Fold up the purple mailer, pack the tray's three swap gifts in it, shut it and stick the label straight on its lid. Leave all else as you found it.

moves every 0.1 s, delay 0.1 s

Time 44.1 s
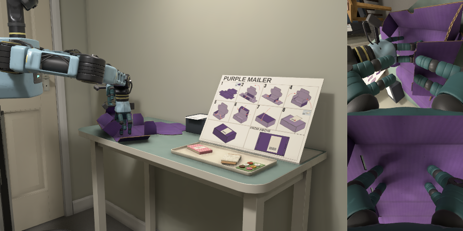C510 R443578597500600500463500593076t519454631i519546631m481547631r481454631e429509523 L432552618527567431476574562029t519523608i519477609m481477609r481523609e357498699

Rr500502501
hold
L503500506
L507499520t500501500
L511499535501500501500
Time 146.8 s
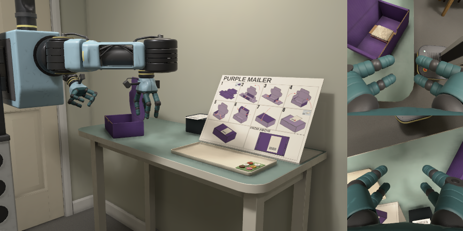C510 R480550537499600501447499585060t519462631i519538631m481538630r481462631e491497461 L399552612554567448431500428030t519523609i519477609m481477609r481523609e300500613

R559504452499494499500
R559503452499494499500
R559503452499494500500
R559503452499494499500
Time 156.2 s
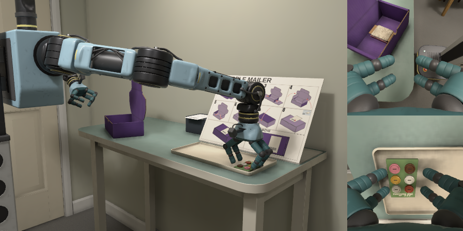C510 R556579477499600500430500571056t519464618i519536618m481536618r481464619e488506449 L399552612554567448431500428030t519523609i519477609m481477609r481523609e300500613

R493500505
R493499505
R496498503500499500500
R499497500r500500499
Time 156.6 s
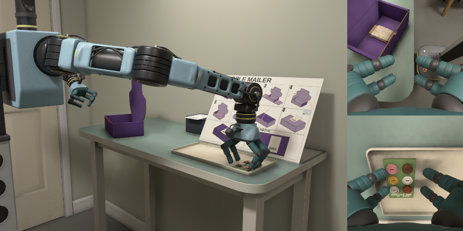C510 R555580479500600500430500571056t519464618i519536618m481536618r481464619e487505448 L399552612554567448431500428030t519523609i519477609m481477609r481523609e300500613

R501497498
R502497496
R502497497
hold
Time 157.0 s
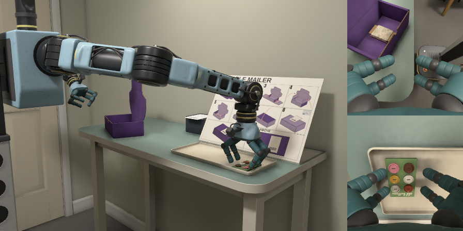C510 R555579478500600500429500571056t519464618i519536618m481536618r481464618e487505448 L399552612554567448431500428030t519523609i519477609m481477609r481523609e300500613

hold
hold
R500502498
R501505497
R501508497
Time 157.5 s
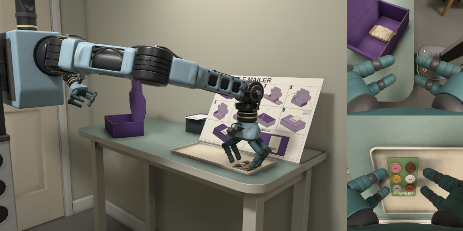C510 R556579478500600500429500571056t519464618i519536618m481536618r481464618e488505449 L399552612554567448431500428030t519523609i519477609m481477609r481523609e300500613

R501508498
hold
R499503500t500508494i500492494m500492494r500508494
R499503500t500511491i500489491m500489491r500511491
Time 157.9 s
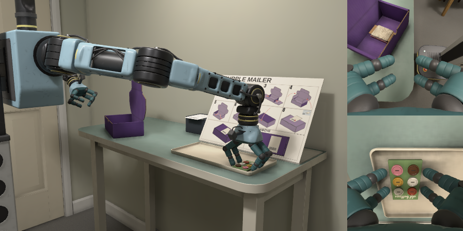C510 R556581477500600500429500571055t519464618i519536618m481536618r481464618e488506450 L399552612554567448431500428030t519523609i519477609m481477609r481523609e300500613

R499503500t500511492i500489492m500489492r500511492
R499502500t500500501i500498500m500498500r500502500
Rt500503499i500494498m500494498r500506498
R499502499t500504498i500493497m500493497r500507497
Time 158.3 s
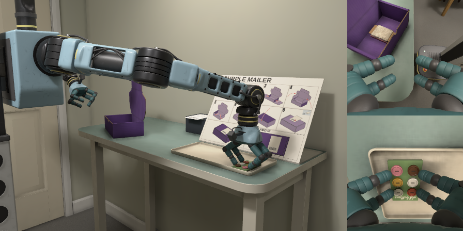C510 R556581478500600500429500571038t519473612i519527612m481527612r481473612e488506450 L399552612554567448431500428030t519523609i519477609m481477609r481523609e300500613

Rt500505497i500493496m500493496r500508496
Rt500506497i500492496m500492496r500509496
Ri500491496
Rt500506497i500490496m500490496r500510496
hold
Rt500507497i500489495m500489495r500511495
Rt500508496i500488494m500488494r500512494
hold
R499499499t500509496i500486494m500487494r500514494
R499497499t500509495i500486493m500486493r500514493
R500493499
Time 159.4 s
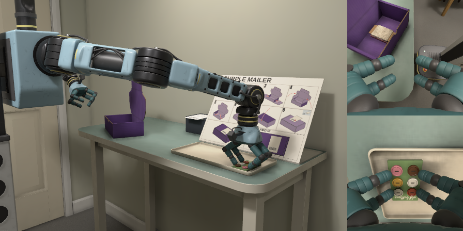C510 R556582477500600500429500571038t519473611i519527611m481527611r481473611e488506450 L399552612554567448431500428030t519523609i519477609m481477609r481523609e300500613

R500485500t500510495i500484492m500484492r500516492
R499475500
R498464500t500511494i500483491m500483491r500517491
R499453500
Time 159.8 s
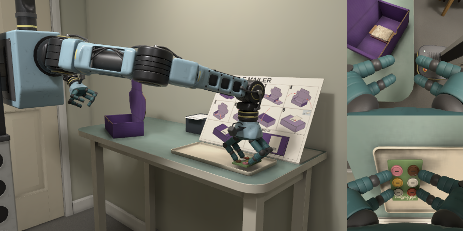C510 R556575477500600500429500571038t519473611i519527611m481527611r481473611e487504448 L399552612554567448431500428030t519523609i519477609m481477609r481523609e300500613

R496446502
R490442506500501500500
R480447515500502500500
R467457524500503500500
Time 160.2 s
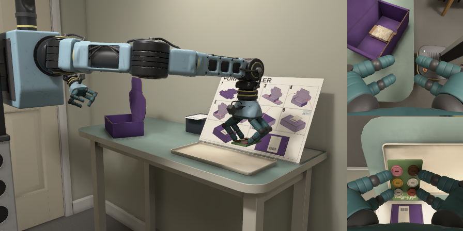C510 R555561479500600500430500571037t519473611i519527611m481527611r481473611e486500445 L399552612554567448431500428030t519523609i519477609m481477609r481523609e300500613

R455470534500504501500
R447483540500504501500
R443491543500504501500
R441497544500504501500
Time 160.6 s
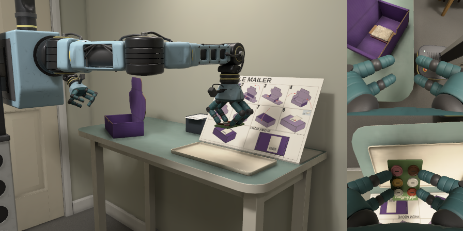C510 R539551491501600500433501574037t519473611i519527611m481527611r481473611e483498438 L399552612553567448431500428030t519523609i519477609m481477609r481523609e300500613

R440498545501504501500e499497499 Le500500500
R440499546501505502500
R440499546501505502500
R440499545500505502500
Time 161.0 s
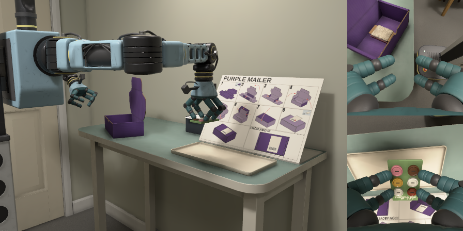C510 R524550503501600500436501577037t519473611i519527611m481527611r481473611e483497438 L399552612554567448431500428030t519523609i519477609m481477609r481523609e300500613

R440499545500504501500i500482490m500482490
R440499545501504501500
R440499545501504501500e513499527
R440499545501505502500e515498533
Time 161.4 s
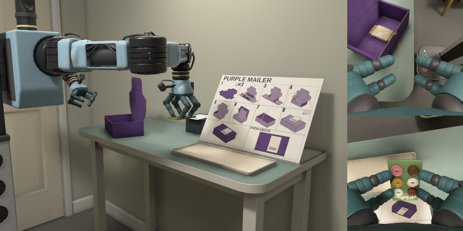C510 R505550518501600499440501580037t519473611i519527611m481527611r481473611e485498443 L399552612554567448431500428030t519523609i519477609m481477609r481523609e300500613

R440499545501505502500e515498539
R440499545501505501500e513499544
R440499545501504501500e512500550
R440499545501504501500e510500555
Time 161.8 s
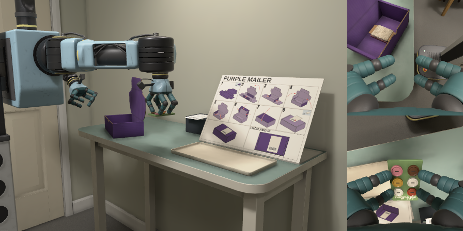C510 R485550534501600500445501584037t519473611i519527611m481527611r481473611e491497458 L399552612554567448431500428030t519523609i519477609m481477609r481523609e300500613

R440499545501504501500e507499559
R440499545501505501500e503498563
R441499546501505501500
R444500548500505501500
